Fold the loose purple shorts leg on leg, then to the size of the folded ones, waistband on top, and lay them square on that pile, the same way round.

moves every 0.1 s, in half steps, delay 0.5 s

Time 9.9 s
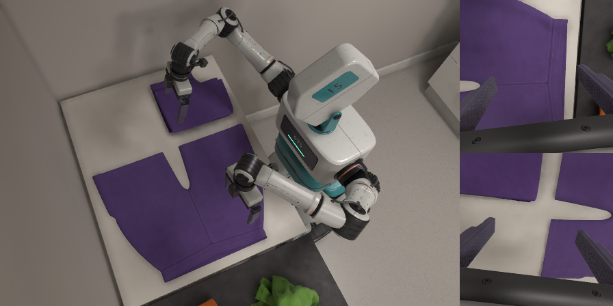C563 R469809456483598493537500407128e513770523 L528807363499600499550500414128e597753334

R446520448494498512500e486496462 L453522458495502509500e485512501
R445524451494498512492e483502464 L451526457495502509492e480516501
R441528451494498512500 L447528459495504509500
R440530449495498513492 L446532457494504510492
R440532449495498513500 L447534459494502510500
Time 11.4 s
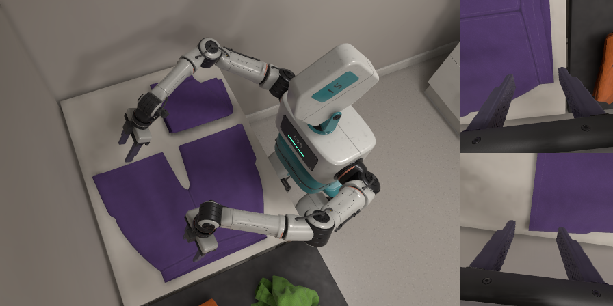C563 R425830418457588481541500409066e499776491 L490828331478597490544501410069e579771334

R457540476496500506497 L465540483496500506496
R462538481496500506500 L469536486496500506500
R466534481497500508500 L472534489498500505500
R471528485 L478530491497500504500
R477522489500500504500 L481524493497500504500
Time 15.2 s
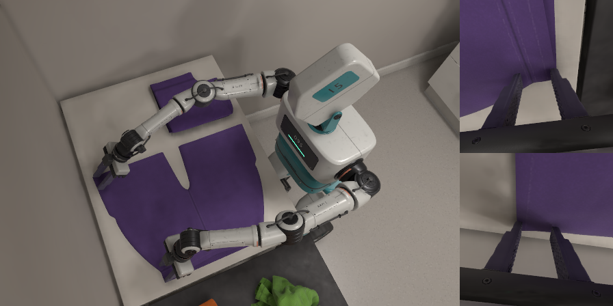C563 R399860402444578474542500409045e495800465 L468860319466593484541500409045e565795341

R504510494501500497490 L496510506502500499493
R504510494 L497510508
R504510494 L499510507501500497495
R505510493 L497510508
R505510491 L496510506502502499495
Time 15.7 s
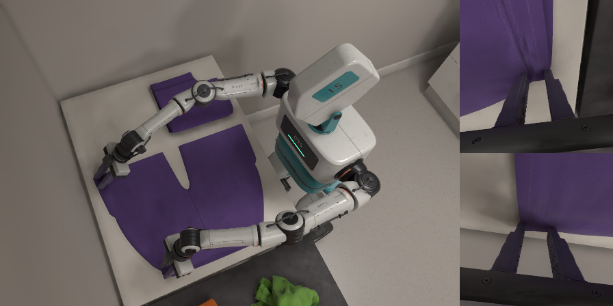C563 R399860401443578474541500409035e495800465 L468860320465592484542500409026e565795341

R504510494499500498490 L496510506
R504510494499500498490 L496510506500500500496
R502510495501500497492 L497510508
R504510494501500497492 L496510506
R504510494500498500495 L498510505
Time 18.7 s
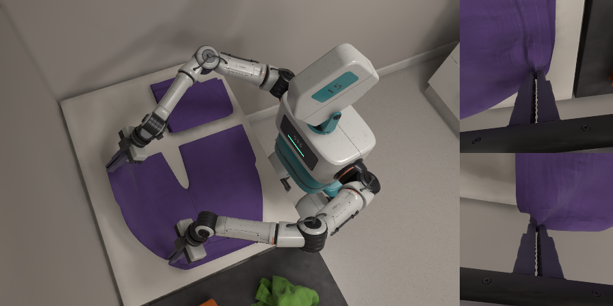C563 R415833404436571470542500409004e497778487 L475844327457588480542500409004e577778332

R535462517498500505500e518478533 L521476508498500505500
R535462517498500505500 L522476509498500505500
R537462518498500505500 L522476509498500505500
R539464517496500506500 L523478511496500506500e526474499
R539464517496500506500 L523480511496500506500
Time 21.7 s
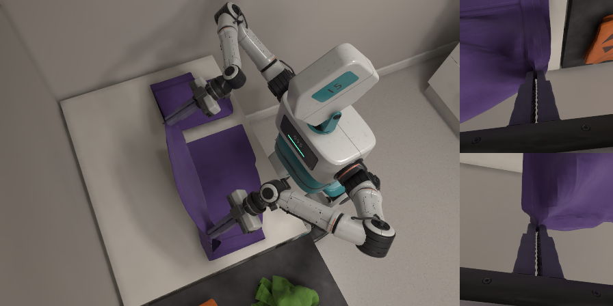C563 R468790429420547463542500409004e517768528 L507818341436571471541500409004e614755324

hold
hold
hold
hold
hold
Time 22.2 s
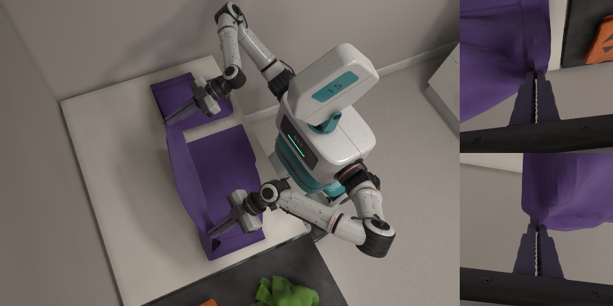C563 R468790429420547463542500409004e517768528 L507818341436571471541500409004e614755324

hold
R499498498 L499500498 B499500499
R496498497 L498500496 B498500499
R496500495 L496498495 B497500499
R493500495 L496498495 B496500499
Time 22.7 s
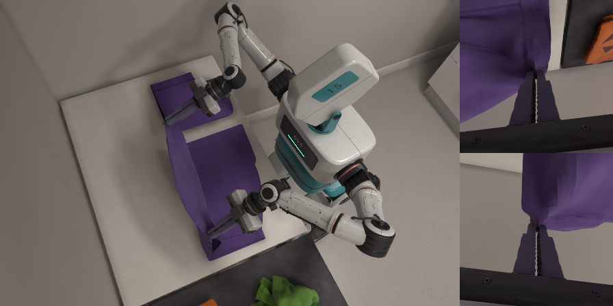C563 R468790429420548463542500409004e517768528 L507818341436571471541500409004e614755324

R492500493498500501500 L495500494 B496500498
R492500493 L492500493500498500500 B495500498
R489500492 L491500491 B494500498
R489498490 L491500491 B492500497
R487498486501498502500 L490500489 B492500496
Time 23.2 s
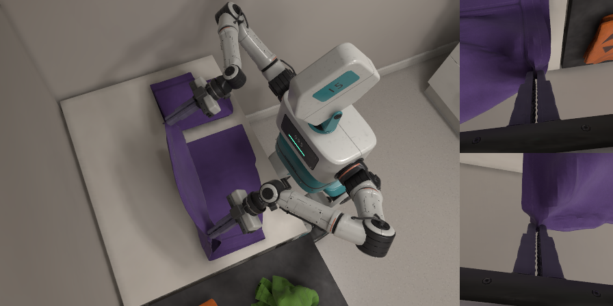C563 R468790429420548464541500409004e518767528 L507818341436571471541500409004e614755324

R486500485 L489500487 B491500496
R483500484500498500500 L488500484500498500500 B490500496
R483498484 L488500484 B490500496
R484498481500498500500 L488498484 B489500496
R481500478500498500500 L486500480500498500500 B488500495
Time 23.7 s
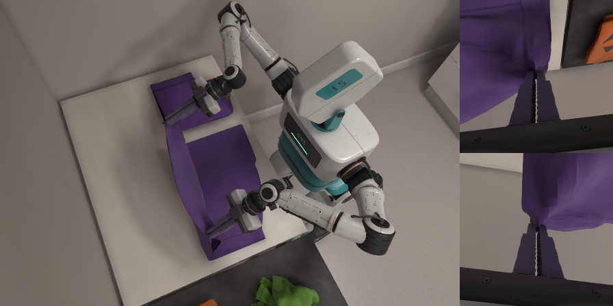C563 R468790429419547464541500409004e520767528 L506818342436571471541500409004e614756326

R479498479 L486500480 B487500495
R479498479500498500500 L484500481498498501500 B487500495
R477500475 L483500479498498501500 B487500495
R477500475498498501500 L483498479500498500500 B486500494
R476500474498496501500 L483498477501498502500 B485500494
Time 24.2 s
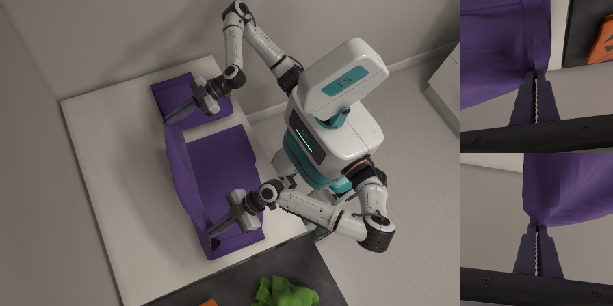C563 R468790429420547464541500409004e524766529 L506818342436571472540500409004e616757328

R475498475 L483498477501498502500 B485500494
R474500473500498500500e494490474 L482500476500496500500 B485500494
R474500473501498502500 L479502475 B484500493
R475498472501496502500 L481500474498498501500e489502505 B483501493
R475498470 L483496473498498501500 B483501493
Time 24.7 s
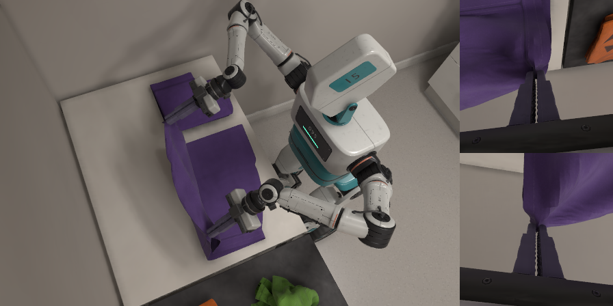C563 R467790430419547464541500409004e531765529 L506818342435571472540500408004e618759332

R474498468500498500500 L483498473500496500500 B484500493
R470500470498498501500 L481502474 B484500493
R471500472498496501500 L479500475500498500500 B483500493
R474498468 L481498474501496502500 B482500493
R474498468500498500500 L481498474 B483500493
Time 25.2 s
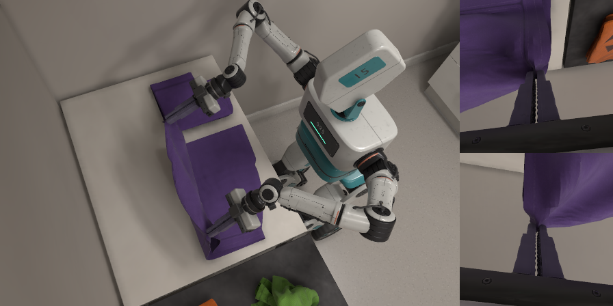C563 R468790430419547464541500409004e537763528 L506818343435571471540500408004e619761336

R472500469500496500500 L482500471498498501500 B483500494
R472500469 L482500471498496501500 B483500494
R475498470500498500500 L483500473500496500500 B483500493
R473498471501496502500 L481498474500498500500 B484500493
R473500471 L481500474500498500500 B484500493
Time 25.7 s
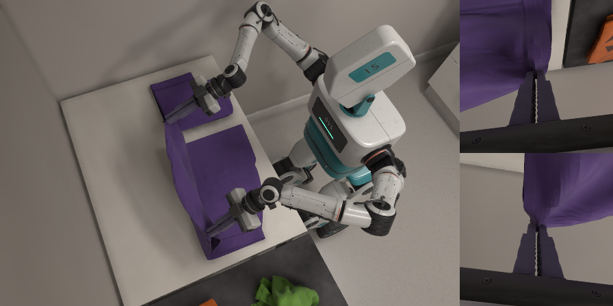C563 R468790430419547464540500408004e545763526 L506818343435571472541501409004e621764341

R475500470498498501500 L481500474500496500500 B484500493
R477498471498498501500 L483498475 B484500494
R475498472500496500500 L485500474498498501500 B485500494
R475500472 L485500474 B486500494
R475500472500498500500 L484500476500496500500 B486500494
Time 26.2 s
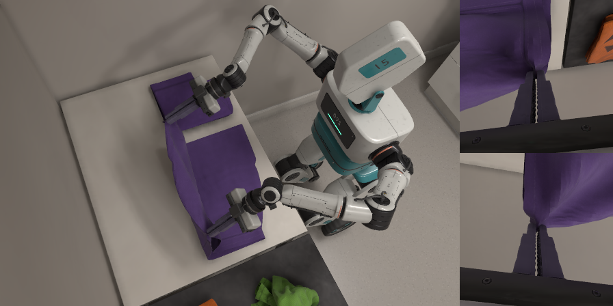C563 R467790430420547464541500409004e551764523 L506818343435571471541500409004e623766345

R478500473499498503500 L484500476 B486500495
R480498476499498503500 L485498478 B487500495
R482498476500496500500 L488498479501498502500 B487500495
R480500476 L488500479 B488500495
R482498480 L489498481498498501500 B489500495
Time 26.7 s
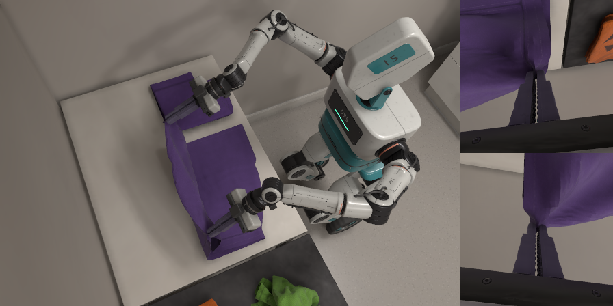C563 R467790430420548464541500409004e559767519 L506819342436571471541500409004e624769352

R483500479 L489500481 B490500496
R486500480498498501500 L490500483500498500500 B490500496
R487498482 L492500484500496500500 B491500496
R488498484501498502500 L493500486 B492501497
R489500485501498502500 L493500486 B493500497
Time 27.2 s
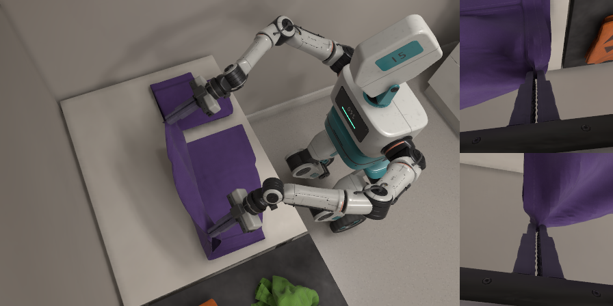C563 R468790430420547464541500409004e565769515 L507818342435571471541500409004e625772356

R490500485 L496500487 B494500497
R491500491 L494498492500498500500 B495500498
R493500490500498500500 L496498491 B495500499
R495498489 L498500492 B496500499
R497498493 L499500494 B497500499
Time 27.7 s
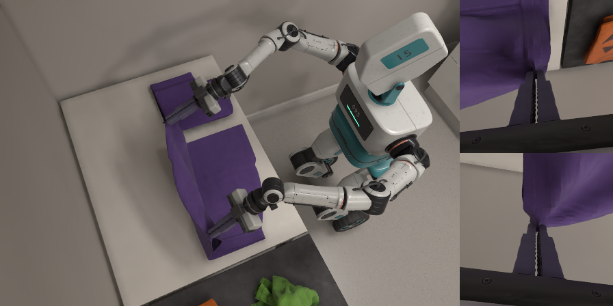C563 R468790429420547463542500409004e569772511 L507819341436571471541500409004e626774360

R497500495 L498500496
L499500498
hold
R500500500
hold
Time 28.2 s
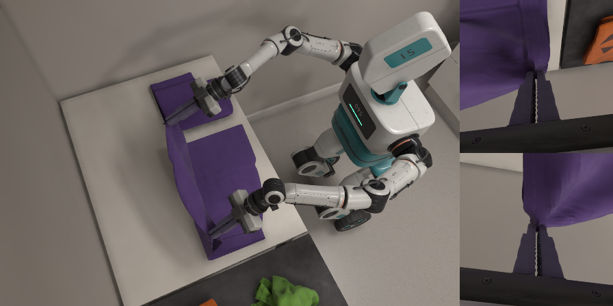C563 R468790428420547463542500409004e572773508 L508818341436571471542500409004e626776361

hold
hold
hold
hold
hold
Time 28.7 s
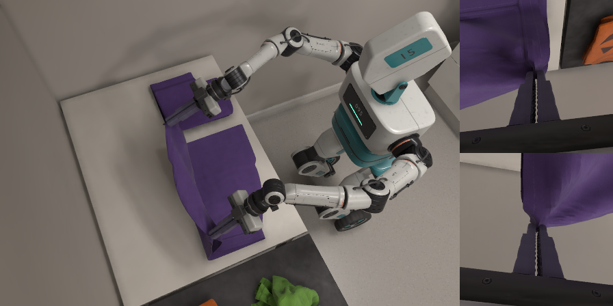C563 R468790428420547463542500409004e572773507 L508818341436571471542500409004e626776361

L500500500
hold
hold
hold
hold
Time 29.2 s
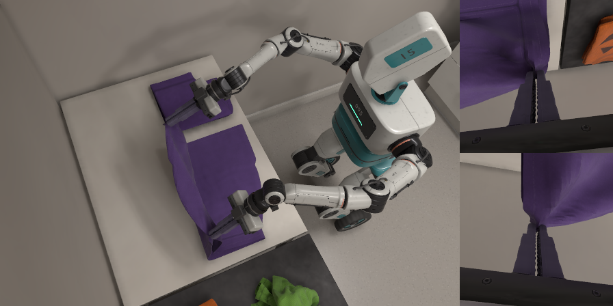C563 R468790428420547463542500409004e572773507 L508818341436571471541500409004e626776362

hold
R503504501499502503500 L503500501499500503500
R504510503 L504502503
R506514504499504503500 L504504500497498504500
R507516505497504504500 L504504500497498504500
R510518506498504505500 L507504501498498505500
R511518508498504505500 L510504502496498506500
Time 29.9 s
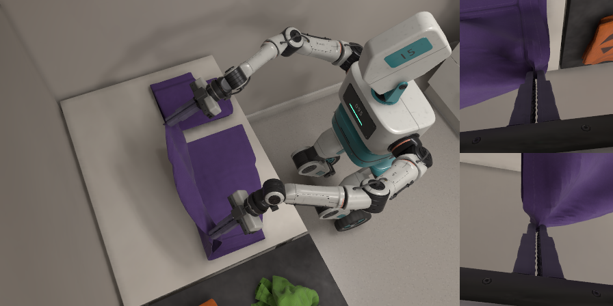C563 R468790428420547463542500409004e572773507 L508818341436571471542500409004e626776362

R514520507498504505500 L511506504496496506500
R518522509496504506500 L511508504498496505500
R520526510496504506500 L512510506496498506500
R522528514497506508500 L514510507497498508500e519498484
R527528516499506507500 L519512507497496508500e519504480
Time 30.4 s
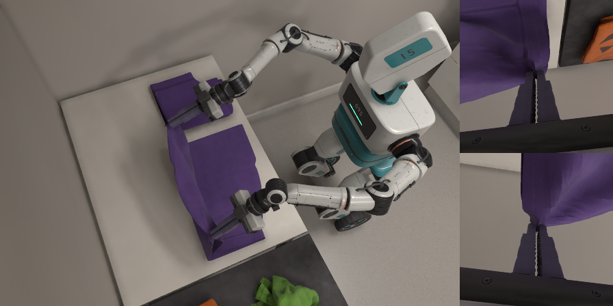C563 R470794429417543465538500408004e572773512 L509819341433568469543500410004e629774359

R531530518499506507500 L520512508495496509500e517504481
R535530519497506508500 L520514510495496509500e517508481
R538532519495506509500 L522514509496496506500e516516479
R541534520497506508500 L525514510495498507500
R543534521497508508500 L525516510495496509500
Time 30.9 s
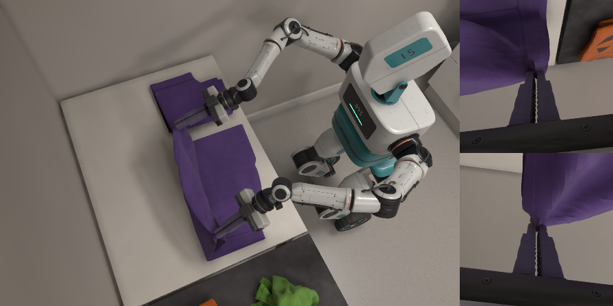C563 R475801432413536468535500406004e571772519 L512822343430562465545500411004e633772356

R544534523498508510500 L525516510495496509500
R544536523498508510500 L527518509495496509500
R544536523498508510500 L528518511495496509500
R542536522498506510500 L525518510495496507500
R541534520498506510500 L523518511493496508500
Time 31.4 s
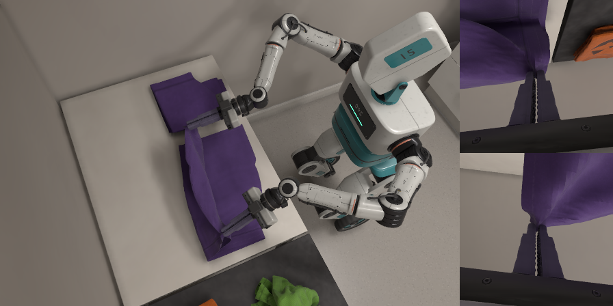C563 R485809437408529472530500404004e571774526 L518826345427555460548500412004e638775350

R541534520498508510500 L523518511494496510500
R542536518498508510500e496504473 L525518510495496509500
R541536516498508510500e503482456 L524516508495496509500
R540534519500508509500e506478448 L524516508495496509500
R538532519500508509490e506486448 L522518509495496507500
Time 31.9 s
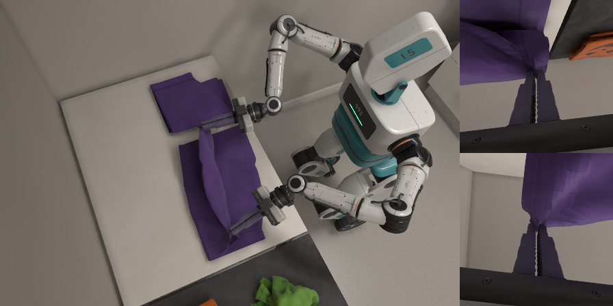C563 R497819443405519477523500403004e569779528 L525830348424547455551500414004e641777347

R537532518497508508500e503498450 L523516511493496508500
R535530519497508508500e501508455 L523518511493496508500
R535530517500508509500e499518456 L520518508495496507500
R534528515500508509500e498524459 L518516509495496507500
R531524514500506509500e498526463 L518514509495496507500e486504509
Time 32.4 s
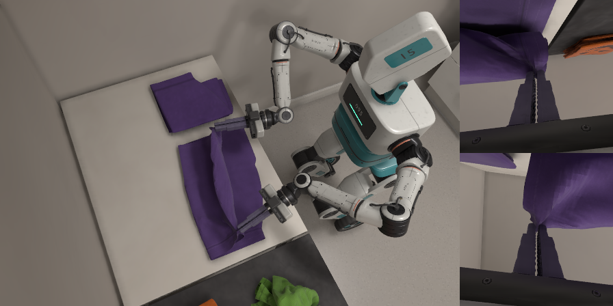C563 R510829449402509484516500401004e569777517 L532835352422536450554501416004e641782345

R528524513499506507500e499526470 L519512507496496506500e484494512
R526522512500506504500e499524474 L516510506497498504500e486490513
R523520511e503512474 L513512505499498503500e488488512
R521518512501502502500e506504475 L513512505e490490511
R520514510e506504480 L511510504e493492508
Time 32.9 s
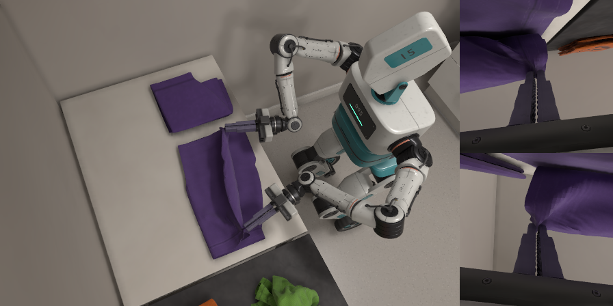C563 R520837453401500490510500401004e569782506 L538840354421528445557500418004e638785346

R518514509e505504482 L510508502e495494507
R514514507e505502482 L510508502e495494507
R512510506e506500484 L508508503e495494507
R512508506e506498484 L506506504e494496505
R506504504
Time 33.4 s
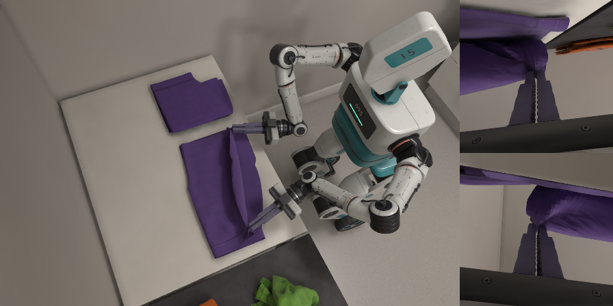C563 R526843456400496492508500400004e570786499 L542843356421524443558500419004e635782349

hold
hold
hold
hold
R502504504499500498500e503496496 L503504501
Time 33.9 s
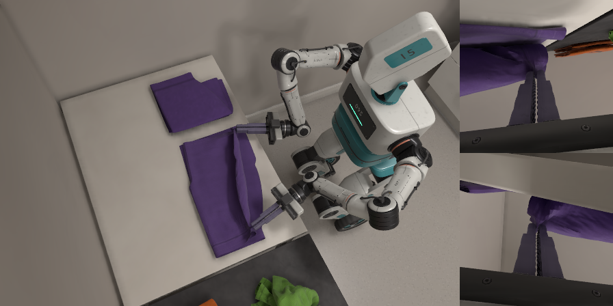C563 R530846458400496493507500400004e571786495 L544845357421524443559500419004e634781350

R504508505e505496491 L504508500
R506510504501500497500e502500495 L507512501498498501500
R505512506e499504498 L507512501
R505512506500502496500 L506512504500498500500e489500510
R505510506500500496526 L505510502500498500526
L503504501500498500500
R502502504 L503502501
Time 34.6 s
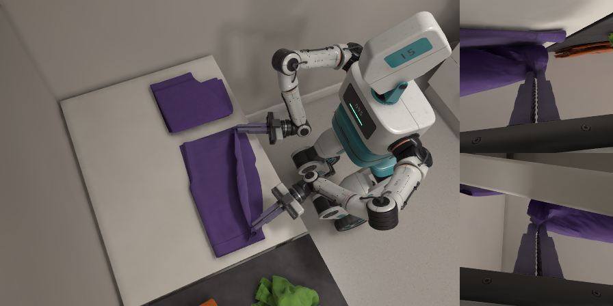C563 R531847458400497492508500400004e571785494 L545846357421525443559500419004e634782350

hold
hold
hold
hold
hold
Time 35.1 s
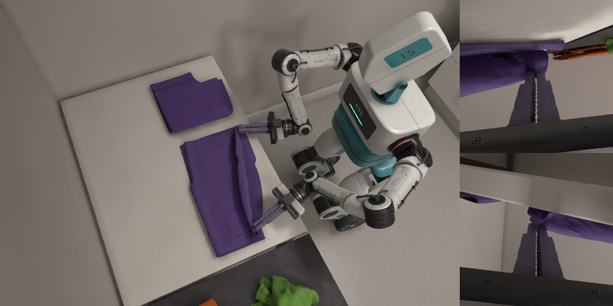C563 R532850460400500492508500400018e571786495 L546849358422524442560500420004e632783352

hold
hold
R502500499
R507498501499500498500 L506498504501500497500
R512498503499500494500e505482497 L513496509
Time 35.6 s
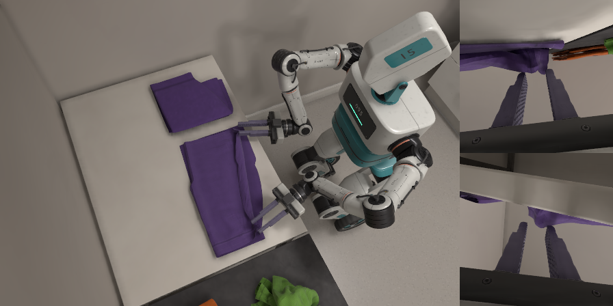C563 R532850460400500492508500400030e571786494 L546849358423524442560500420030e632783352

R518494505500500491500e509472496 L517494512503502496500
R522492505502498490500e512468497 L519492513505502496500
R523492507501498488500e514462498 L522490514504500494500
R523492507502500486500e519456498 L523490516504500494500
R525488506502500486500e515456508 L521486516505502493500
R524484504501498484503 L520486515505502493503
R516482501500498482500 L515482513507500492500
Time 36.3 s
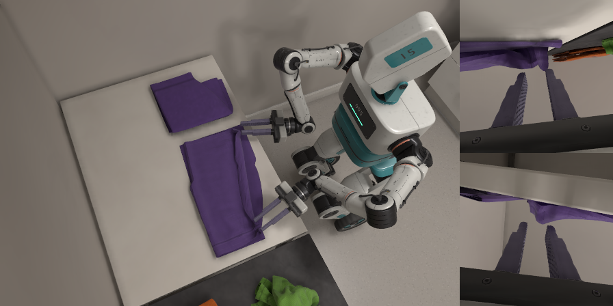C563 R536848461401506492508500400030e573781494 L550848360423528443559500420030e634780351

R511482499502498481504 L511482510508502489500
R509478496505496478500 L508478507508504485500e536484483
R507472492505492473506 L504476505511504481500e542492476
R505468493506490471500 L501472506515504480500e542486482
R505464493506490471500 L502468508514506478504
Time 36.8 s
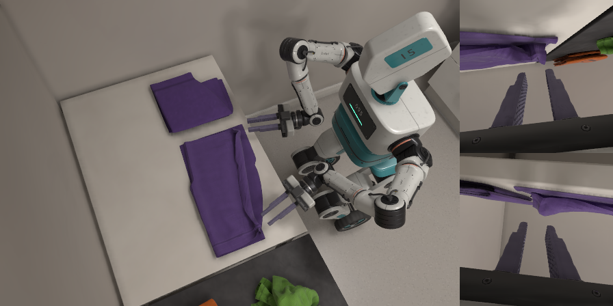C563 R542845462403521490510500400030e576769499 L555844364424536445559500419030e639775350

R505460493505490469500 L502464508514506478500
R505458491507490468504 L502464508515506480500
R506458490507490468500 L502464508514506478500
R506460490506490471500 L502464508514506478503
R506464488506490471500 L502466508514504478500
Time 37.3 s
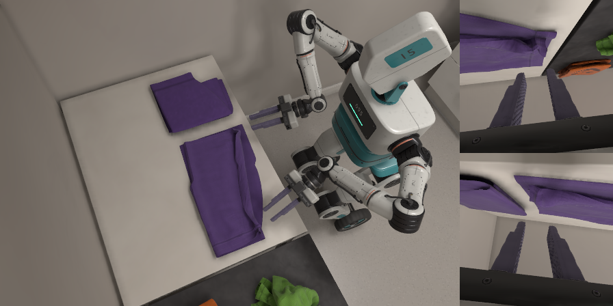C563 R544837460412545486517502401036e583754520 L557837366430554453555499417037e649770345

R503466488509490472500 L499470507514504478500
R499468485509492473500 L495472504513506476500
R496470482509492473503 L492474502511506477503
R491472477509492473500 L487476500510504480500
R486474476508492476504 L483476497510504480500
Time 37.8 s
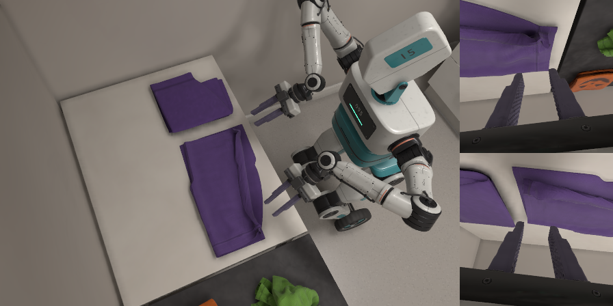C563 R546825457430569481526501404040e590750539 L557826368441573465551500414040e655765346

R483476475509492478500e487502464 L481476493510504480500
R483478475508494480505 L480478494509504482500
R483478473507494481500 L480480494508504485500
R482480476507494481500 L480480494508504485503
R483482477506494484500 L481484493507504486500
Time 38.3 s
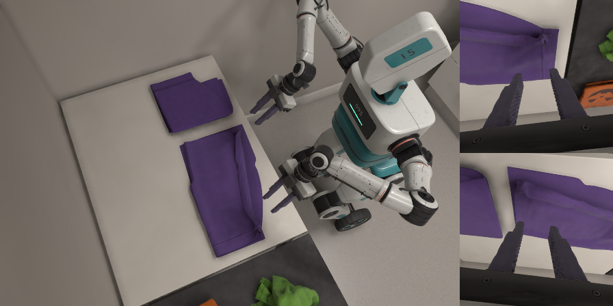C563 R544817453450585483533501406040e589751539 L555820369455586476547499412043e652763349

R485484478505496487500 L482486495506502488500
R487488482504498489500 L485488496505502491500
R489490485505498491500 L489490496503502492500
R494494492 L495494498
R496498497
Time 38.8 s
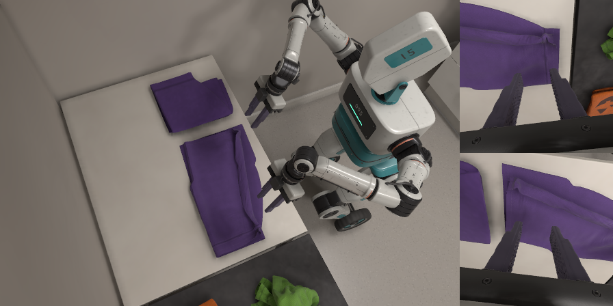C563 R539811445470594487540500408045e584753525 L549813367471595486542500409044e640763357

L500498500500500500500
hold
hold
R493506499499502498504 L493508499500500500503
R486510498499504498509 L486516498502502499508
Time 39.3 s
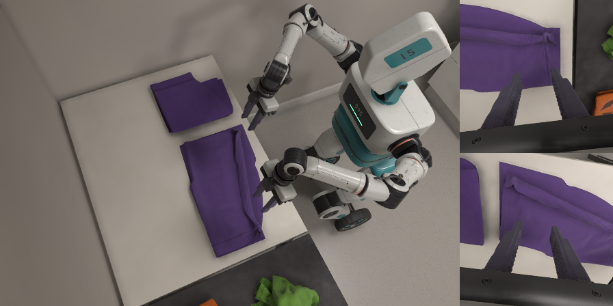C563 R537809442477597490541500409045e582755517 L546811367477597489541500409046e634764361

R478518495501508497500 L481524498501502497500
R477522493501510497515 L479528499501502497506
R475528494501510497500 L477532498501502497500
R473532495501512497506 L476536500502502495507
R471538496502514495500 L476542500502504495500
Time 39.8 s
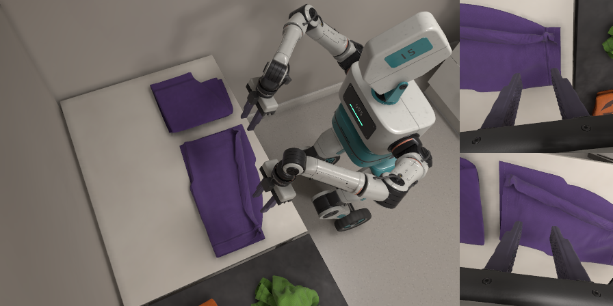C563 R535810442477597490540500408045e582756516 L545813366477597490541500409054e633765362

R473546495502514495507 L478546500500504496508
R478552495500514496500 L479550497501504497500
R480554496500516496507 L481552498503504496507
R482556495502516495500e491524477 L487556500502504495500
R486560498502514495507 L489558501502504495506
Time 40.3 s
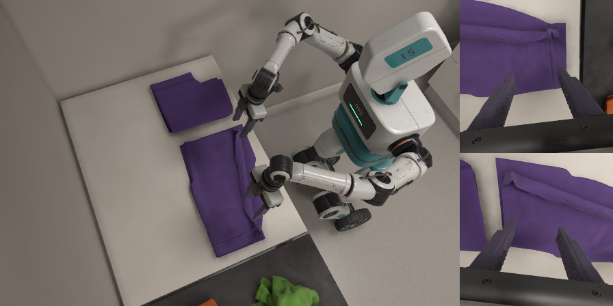C563 R529817440479598493531500405066e579760511 L539821366481598492539500408067e627770365

R490562498501514497500 L494556501502502495500
R493562499501514497500 L496554502501502497500
R498560501501510497500 L498554501
R500560500 L502554499e501512488
R503558501500502500500 L502548499
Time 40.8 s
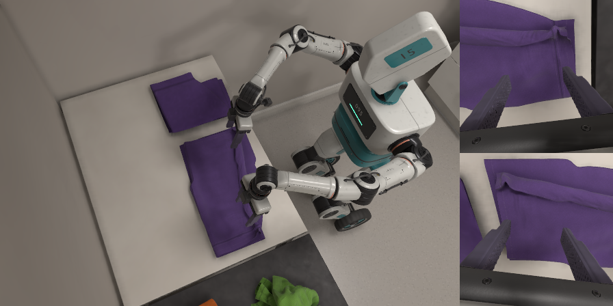C563 R523832439484599497517500401086e576767505 L535836366485599494535500406088e620778369

R501554502 L502542499
R503546501 L503538501
R503538501 L503530501
R506522504 L506516504
R511506504 L512504506
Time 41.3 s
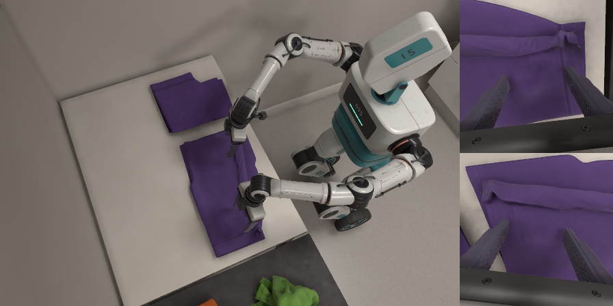C563 R522849439486599499508500400087e572775503 L534851366487599495534500406088e618784368

R514498507499498503500 L514498507499502503500
R517498507e505478515 L519498507
R517498507499498503500e505480515 L520498508499502503500
R520498508500498504500 L520500510499502503500
R520498508500498504500 L522500509500500504500
